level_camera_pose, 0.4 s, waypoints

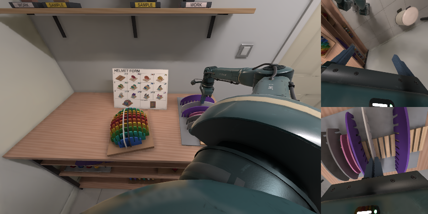R 286 465 602, 1 100 0, 5 0 100, 3. L -404 127 -147, -1 100 0, -71 0 -71, 110. Base. Head -45 41. Camera 585, 0 65 76, 100 0 0
R571616401501600500505500600003 L399532213499600500429500429110 B500500500 E500500

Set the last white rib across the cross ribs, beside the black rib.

R571613401501600499504501600000 L399532213500600500429500429110 E501500
